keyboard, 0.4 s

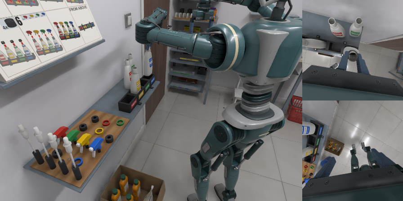R 288 256 1081, 0 100 0, 94 0 33, 110. L -14 355 1123, -33 94 11, 35 1 94, 25. Base. Camera 611, 0 56 83, 100 -1 0

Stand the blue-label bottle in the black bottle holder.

L> f6 x9
